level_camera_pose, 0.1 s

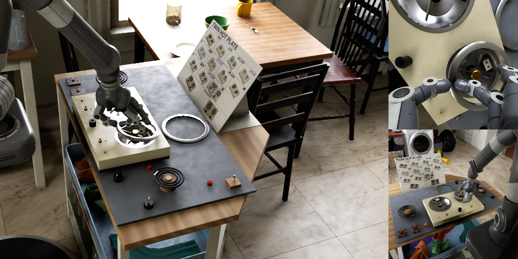R -174 1077 1449, 12 99 12, 99 -11 -10, 5, tips 0 -16 157, 30 95 176, 0 12 161, -30 95 176. Base. Camera 2050, 5 59 80, 100 -8 0
R456769612512599512599489490005t500500500i500500500m500500500r500500500 B500500500

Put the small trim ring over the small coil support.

R454772612511599513599490491000t500515491i500499500m500474481r500499500
